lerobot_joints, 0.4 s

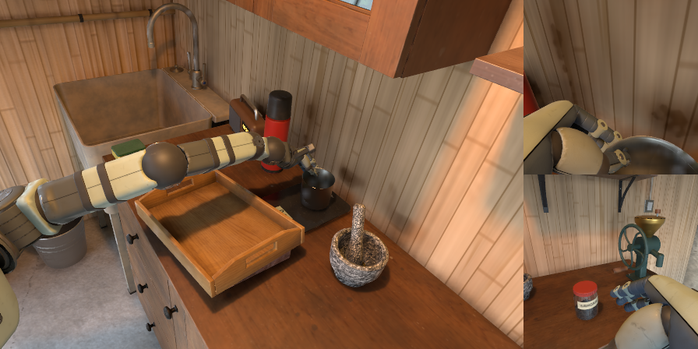R joints 146 53 67 119 40 -3 12, 492 -81 262, 14 75 -65, 99 -10 9, 81, tips 13 -10 103, 18 89 104, 3 90 105, -11 90 102. L joints 114 19 -56 52 -17 -12 103, 632 661 98, 69 6 -72, 9 -100 0, 0, tips 12 -32 105, 19 -41 105, 3 -42 105, -11 -38 102. Torso joints 609. Camera 587 -186 705, -10 79 -61, 98 19 8
{"right_j1.pos": 146.4, "right_j2.pos": 52.6, "right_j3.pos": 66.8, "right_j4.pos": 119.4, "right_j5.pos": 40.0, "right_j6.pos": -3.0, "right_j7.pos": 11.5, "right_grip.pos": 100, "right_thumb_x.pos": 12.5, "right_thumb_y.pos": -10.3, "right_thumb_z.pos": 103.3, "right_index_x.pos": 17.8, "right_index_y.pos": 89.0, "right_index_z.pos": 104.3, "right_middle_x.pos": 3.3, "right_middle_y.pos": 89.6, "right_middle_z.pos": 105.3, "right_ring_x.pos": -10.6, "right_ring_y.pos": 89.9, "right_ring_z.pos": 102.2, "left_j1.pos": 113.9, "left_j2.pos": 19.2, "left_j3.pos": -55.7, "left_j4.pos": 51.6, "left_j5.pos": -17.5, "left_j6.pos": -11.5, "left_j7.pos": 102.7, "left_grip.pos": 0, "left_thumb_x.pos": 12.3, "left_thumb_y.pos": -31.7, "left_thumb_z.pos": 104.6, "left_index_x.pos": 18.9, "left_index_y.pos": -41.4, "left_index_z.pos": 105.3, "left_middle_x.pos": 2.7, "left_middle_y.pos": -41.5, "left_middle_z.pos": 105.1, "left_ring_x.pos": -10.7, "left_ring_y.pos": -37.9, "left_ring_z.pos": 101.7, "t1.pos": 608.6}

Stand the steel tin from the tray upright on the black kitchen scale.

{"right_j1.pos": 146.4, "right_j2.pos": 52.7, "right_j3.pos": 66.8, "right_j4.pos": 119.4, "right_j5.pos": 40.0, "right_j6.pos": -3.0, "right_j7.pos": 11.5, "right_grip.pos": 100, "right_thumb_x.pos": 12.5, "right_thumb_y.pos": -10.3, "right_thumb_z.pos": 103.3, "right_index_x.pos": 17.8, "right_index_y.pos": 89.0, "right_index_z.pos": 104.3, "right_middle_x.pos": 3.3, "right_middle_y.pos": 89.6, "right_middle_z.pos": 105.3, "right_ring_x.pos": -10.6, "right_ring_y.pos": 89.9, "right_ring_z.pos": 102.2, "left_j1.pos": 112.9, "left_j2.pos": 19.4, "left_j3.pos": -55.0, "left_j4.pos": 51.7, "left_j5.pos": -16.8, "left_j6.pos": -10.7, "left_j7.pos": 102.8, "left_grip.pos": 0, "left_thumb_x.pos": 14.8, "left_thumb_y.pos": -48.3, "left_thumb_z.pos": 98.4, "left_index_x.pos": 16.9, "left_index_y.pos": -31.4, "left_index_z.pos": 100.3, "left_middle_x.pos": 3.2, "left_middle_y.pos": -38.6, "left_middle_z.pos": 103.8, "left_ring_x.pos": -9.7, "left_ring_y.pos": -36.9, "left_ring_z.pos": 101.7, "t1.pos": 608.6}
